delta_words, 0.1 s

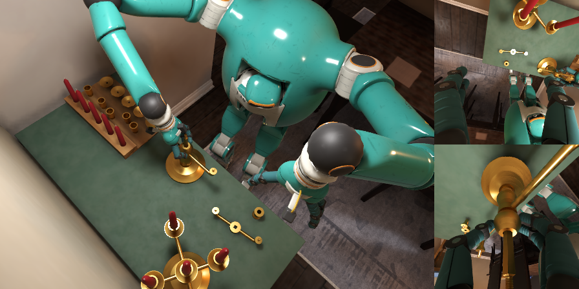R -23 865 445, 37 93 -4, 8 1 100, 38, tips 0 -27 145, 12 29 146, -12 27 146. L 195 572 182, 0 100 0, -85 0 52, 126, tips 0 75 145, 12 -74 147, -12 -74 147. Base. Camera 1014, 9 88 47, 100 -10 0

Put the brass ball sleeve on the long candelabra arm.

R up 1 tipaway 0 close 15t500515496i500488497m500487497 L right 0 B500500500
